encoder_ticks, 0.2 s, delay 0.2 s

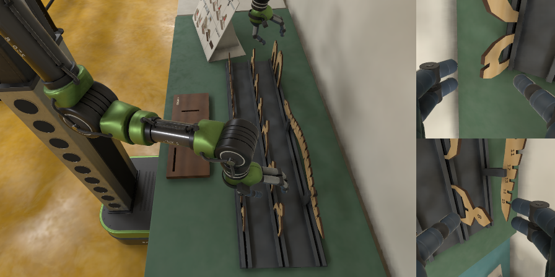R joints 18 6 91 0 -97 -19, 568 -351 168, 64 1 -77, 77 1 64, 57, tips 0 -38 145, 12 37 146, -12 37 146. L joints 13 29 57 -2 -96 -12, 672 350 156, 50 1 -87, -87 -1 -50, 63, tips 0 41 146, 12 -39 147, -12 -39 147. Torso joints 817. Base. Camera 451 -653 810, -6 59 -80, 100 0 -7
2258,2111,3083,2050,949,1830,57,0,-38,145,12,37,146,-12,37,146,2199,2379,2702,2021,953,1907,63,0,41,146,12,-39,147,-12,-39,147,817,0,0,2048

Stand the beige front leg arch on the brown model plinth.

2264,2107,3088,2047,951,1825,57,0,-38,145,12,37,146,-12,37,146,2198,2378,2696,2021,961,1909,58,0,37,145,12,-37,147,-12,-37,147,817,0,0,2048
